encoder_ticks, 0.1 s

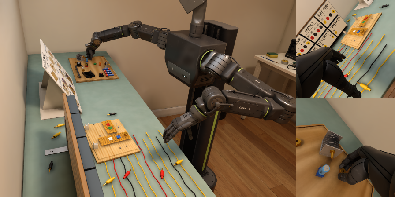R joints 99 90 -123 56 69 -48 66, 330 -798 22, 1 0 -100, 12 -99 0, 11, tips 12 26 104, 20 47 106, 6 50 106, -8 34 55, -17 33 50. L joints 130 109 -125 131 83 -64 0, 378 360 116, 0 0 -100, -91 42 0, 81, tips 13 10 103, 18 -89 104, 3 -90 105, -11 -90 102, -24 -88 86. Torso joints 645. Base. Camera 883 915 679, -47 -74 -48, -86 50 8
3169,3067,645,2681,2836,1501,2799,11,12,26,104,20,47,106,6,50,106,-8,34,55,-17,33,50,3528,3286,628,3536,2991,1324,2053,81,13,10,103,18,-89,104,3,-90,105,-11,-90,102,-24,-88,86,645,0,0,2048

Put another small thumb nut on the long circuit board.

3169,3067,645,2681,2836,1501,2799,0,13,41,100,19,45,104,5,42,103,-8,34,52,-18,33,48,3528,3286,628,3536,2991,1324,2053,81,13,10,103,18,-89,104,3,-90,105,-11,-90,102,-24,-88,86,645,0,0,2048
